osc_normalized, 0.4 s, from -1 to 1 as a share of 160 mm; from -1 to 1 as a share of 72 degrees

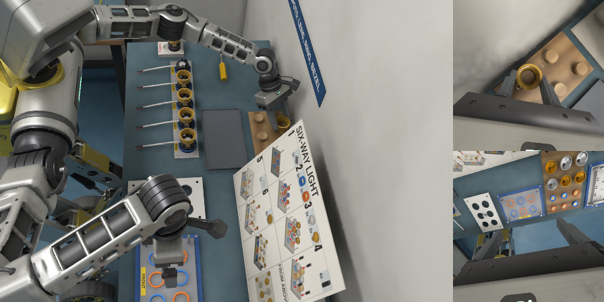R 301 -390 311, 0 0 -100, 0 -100 0, 110. L 659 112 37, 32 -42 -85, -80 -60 -1, 47. Base. Camera 318 -680 1081, 12 55 -83, 99 -11 7

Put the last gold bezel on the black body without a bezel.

[0.000, 0.000, 0.000, 0.000, 0.000, 0.000, -1.00, 0.001, 0.004, 0.007, 0.000, 0.000, 0.000, 0.21, 0.000, 0.000, 0.000]
